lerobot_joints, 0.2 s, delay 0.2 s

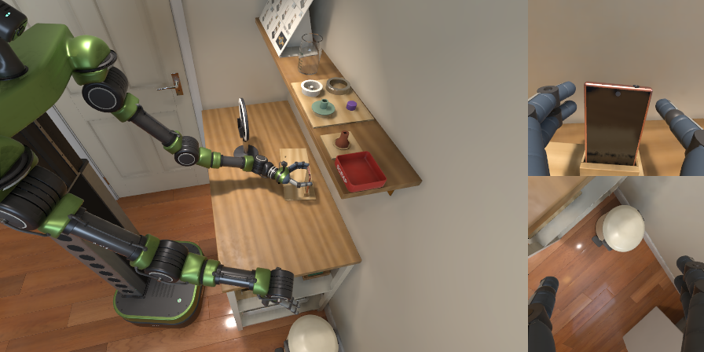R joints 6 39 50 8 -111 12, 691 -275 865, 30 -4 -95, 90 -31 29, 126, tips 0 -75 146, 12 74 147, -12 74 147. L joints 11 26 47 106 -48 -23, 819 270 952, 100 9 0, 9 -100 0, 89, tips 0 54 146, 12 -52 147, -12 -52 147. Torso joints 665. Base. Camera 639 -552 1917, -2 64 -77, 100 5 1
{"right_j1.pos": 6.4, "right_j2.pos": 39.3, "right_j3.pos": 50.2, "right_j4.pos": 7.8, "right_j5.pos": -111.1, "right_j6.pos": 12.3, "right_grip.pos": 100, "right_thumb_x.pos": 0.0, "right_thumb_y.pos": -74.8, "right_thumb_z.pos": 145.6, "right_index_x.pos": 11.5, "right_index_y.pos": 73.6, "right_index_z.pos": 146.7, "right_middle_x.pos": -11.5, "right_middle_y.pos": 73.6, "right_middle_z.pos": 146.7, "left_j1.pos": 11.1, "left_j2.pos": 26.1, "left_j3.pos": 47.3, "left_j4.pos": 105.6, "left_j5.pos": -48.3, "left_j6.pos": -22.5, "left_grip.pos": 70, "left_thumb_x.pos": 0.0, "left_thumb_y.pos": 53.9, "left_thumb_z.pos": 145.7, "left_index_x.pos": 11.5, "left_index_y.pos": -52.2, "left_index_z.pos": 146.9, "left_middle_x.pos": -11.5, "left_middle_y.pos": -52.0, "left_middle_z.pos": 146.8, "t1.pos": 665.3, "forward.pos": 0.0, "left.pos": 0.0, "turn_left.pos": 0.0}

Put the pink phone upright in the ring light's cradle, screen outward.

{"right_j1.pos": 6.4, "right_j2.pos": 39.3, "right_j3.pos": 50.2, "right_j4.pos": 7.8, "right_j5.pos": -111.1, "right_j6.pos": 12.3, "right_grip.pos": 100, "right_thumb_x.pos": 0.0, "right_thumb_y.pos": -74.8, "right_thumb_z.pos": 145.6, "right_index_x.pos": 11.5, "right_index_y.pos": 73.6, "right_index_z.pos": 146.8, "right_middle_x.pos": -11.5, "right_middle_y.pos": 73.6, "right_middle_z.pos": 146.7, "left_j1.pos": 11.1, "left_j2.pos": 26.4, "left_j3.pos": 46.9, "left_j4.pos": 105.6, "left_j5.pos": -48.2, "left_j6.pos": -22.7, "left_grip.pos": 65, "left_thumb_x.pos": 0.0, "left_thumb_y.pos": 49.9, "left_thumb_z.pos": 145.7, "left_index_x.pos": 11.5, "left_index_y.pos": -48.7, "left_index_z.pos": 146.9, "left_middle_x.pos": -11.5, "left_middle_y.pos": -48.0, "left_middle_z.pos": 146.8, "t1.pos": 665.3, "forward.pos": 0.0, "left.pos": 0.0, "turn_left.pos": 0.0}
